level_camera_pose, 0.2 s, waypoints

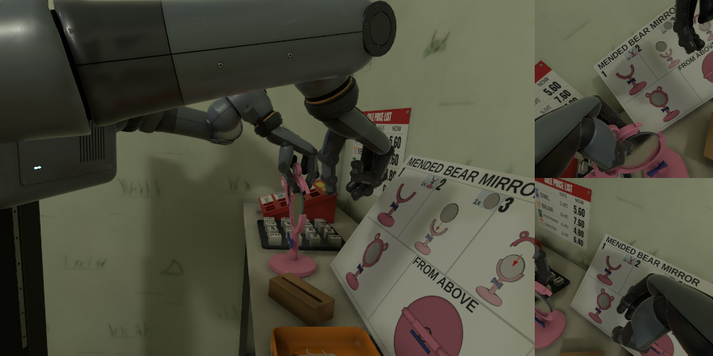R 122 85 465, -7 95 32, 97 -1 24, 20, tips 17 29 123, 25 65 125, 6 65 125, -13 40 66. L 76 129 655, 9 100 -3, -99 8 -10, 0, tips 17 -40 121, 24 -54 123, 6 -54 122, -14 -43 56. Base. Camera 309, 1 17 99, 100 -7 0
R530521366493595532597499524020t500500500i500500500m500500500r500500500 L519532414509600497401508490000t500500500i500500500m500500500r500500500 B500500500

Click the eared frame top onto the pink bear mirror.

R531522366493595532597500524020 L519533414507600498401507490000t504471485i499517493m500515493
